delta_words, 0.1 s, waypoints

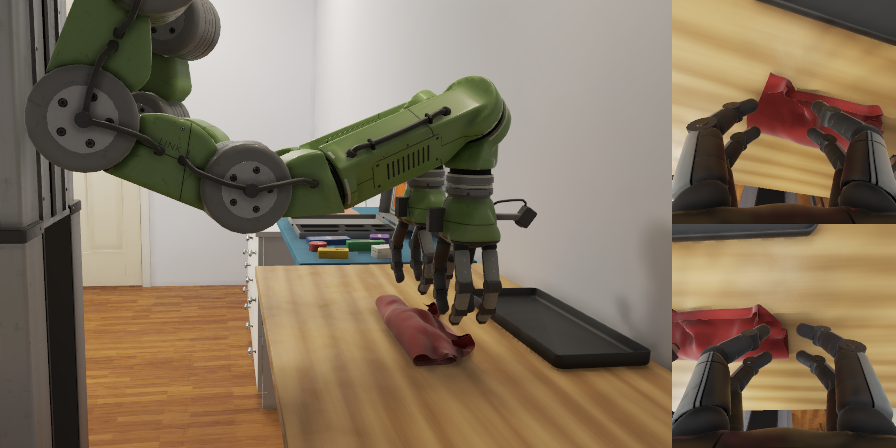R 173 237 797, 0 100 1, 16 0 -99, 28, tips 18 -22 147, 18 22 147, -18 22 147, -18 -23 147. L 144 245 984, 0 100 0, 38 0 -93, 59, tips 18 38 147, 18 -37 147, -18 -37 147, -18 37 147. Base. Camera 312, 0 16 99, 100 -3 0

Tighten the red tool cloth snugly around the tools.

R up 14 near 92 tipaway 0 open 1t500500500i500500500m500500500r500500500 L left 11 up 4 near 34 ccw 32 open 9t500504500i500494500m500495500r500505500 B500500500
